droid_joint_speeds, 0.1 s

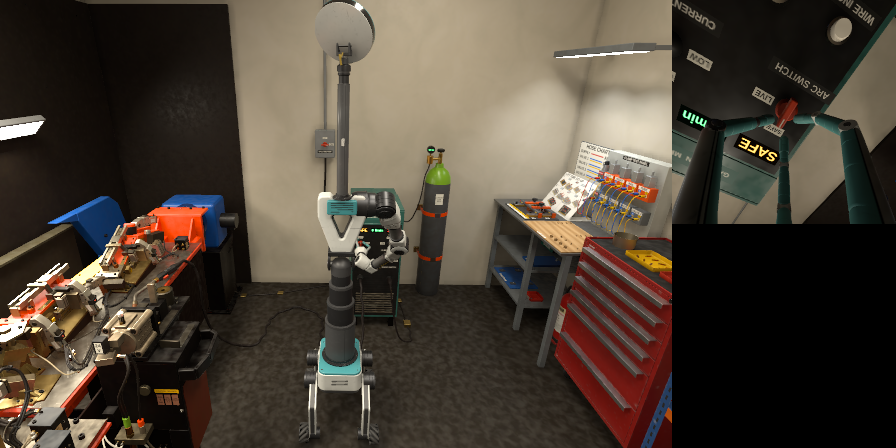R joints 36 23 -83 51 -75 -55 55, 744 -133 739, 100 0 1, 0 100 0, 34, tips 0 -23 200, 20 12 199, -20 12 199. Torso joints 365. Base. Camera -1695 -1 1830, 93 1 -36, 2 -100 0

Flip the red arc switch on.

[0.00, 0.00, 0.00, -0.01, -0.01, 0.00, 0.01, 0.81, 0.000, 0.000, 0.000, 0.000, 0.000, 0.000, 0.000, 0.000, 0.000, 0.000, 0.000, 0.000, 0.00]
